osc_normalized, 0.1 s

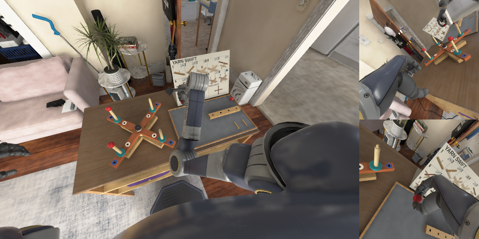R 526 -185 177, -1 0 -100, 100 -4 -1, 18, tips 16 29 124, 24 61 125, 5 62 125, -10 42 56, -22 41 51. L 382 473 244, 26 -31 -91, -58 70 -41, 56, tips 15 -11 125, 21 -82 126, 4 -82 125, -13 -83 122, -27 -84 109. Base. Head -19 56. Camera 100 -21 670, 53 -18 -83, -32 -95 0

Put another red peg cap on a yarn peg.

[0.062, 0.150, 0.043, 0.004, 0.000, 0.005, 0.93, 0.000, 0.000, 0.000, 0.000, 0.000, 0.000, 0.000, 0.000, 0.000, 0.000, 0.000, 0.000, 0.000, 0.000, 0.000, 0.000, 0.000, 0.000, 0.000, 0.000, 0.000, -0.17, 0.000, 0.000, 0.000, 0.000, 0.000, 0.000, 0.000, 0.000, 0.000, 0.000, 0.000, 0.000, 0.000, 0.000, 0.000, 0.000, 0.000, 0.000, 0.000, 0.000]
